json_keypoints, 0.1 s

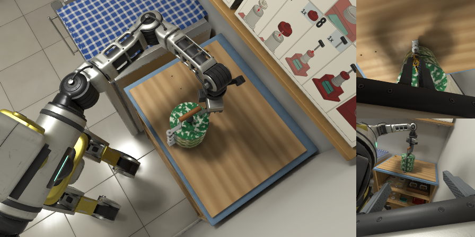R 179 -270 313, 41 90 -14, 87 -33 37, 110. L 420 376 190, 0 0 -100, 49 -87 0, 13. Base. Camera 451 22 1055, -12 30 -95, 93 38 0
{"right": {"points": [130.5, -378.2, 330.7, 123.0, -248.3, 289.3, 235.7, -291.5, 337.6]}, "left": {"points": [419.7, 375.7, 310.1, 428.0, 361.4, 190.1, 411.8, 390.2, 190.1]}, "base": [0.0, 0.0, 0.000]}

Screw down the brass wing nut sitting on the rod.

{"right": {"points": [130.6, -378.3, 330.6, 123.1, -248.4, 289.2, 235.8, -291.6, 337.4]}, "left": {"points": [420.0, 374.8, 309.1, 420.7, 364.8, 189.1, 419.8, 385.0, 189.1]}}
